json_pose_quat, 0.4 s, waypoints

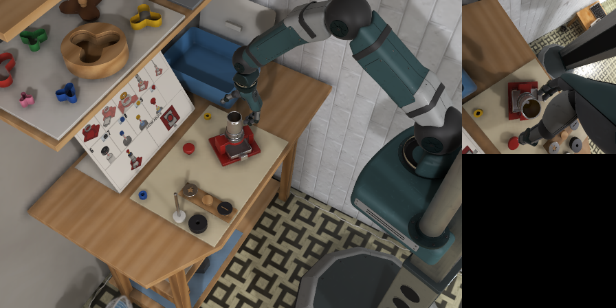R 603 127 197, 54 27 -80, -72 -35 -60, 81, tips 13 -2 124, 21 96 125, 4 94 125. Base. Camera -164 872 1426, 43 -40 -81, -69 -72 -1
{"arm": {"position": [0.603, 0.127, 0.197], "rotation": [0.270, -0.805, 0.501, -0.168], "gripper": 0.081, "thumb": [0.013, -0.002, 0.124], "index": [0.021, 0.096, 0.125], "middle": [0.004, 0.094, 0.125]}, "base": [0.000, 0.000, 0.000]}

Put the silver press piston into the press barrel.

{"arm": {"position": [0.604, 0.127, 0.209], "gripper": 0.080, "thumb": [0.015, -0.001, 0.124], "index": [0.021, 0.095, 0.125], "middle": [0.004, 0.095, 0.125]}}
